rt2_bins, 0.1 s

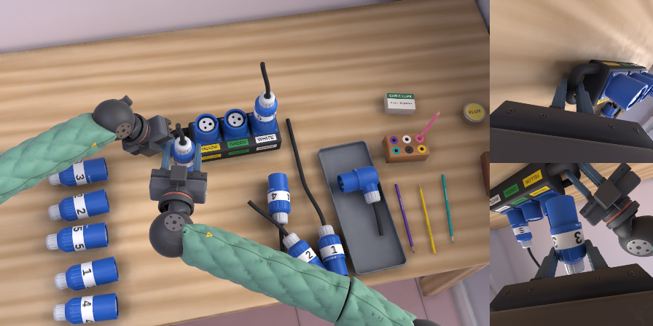R 707 -473 187, 91 -33 -26, 34 94 0, 50. L 795 -461 26, -6 -54 -84, -8 -83 55, 17. Camera 178 -380 1346, 37 -16 -92, -29 -95 5

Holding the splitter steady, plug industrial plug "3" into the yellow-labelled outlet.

0 144 115 133 127 127 135 162 128 128 128 128 128 128 255
